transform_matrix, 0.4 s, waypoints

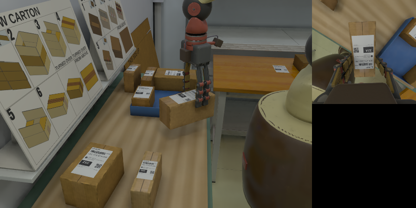R 371 -91 152, -3 -1 -100, 55 -83 -1, 71. Camera 409 708 542, 10 -88 -47, -99 -10 -1
matrix: 0.833 0.552 -0.027 0.371 0.552 -0.834 -0.010 -0.091 -0.028 -0.006 -1.000 0.152; gripper: 0.071

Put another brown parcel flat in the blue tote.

matrix: 0.992 0.130 0.005 0.395 0.130 -0.992 -0.010 -0.184 0.004 0.010 -1.000 0.173; gripper: 0.058
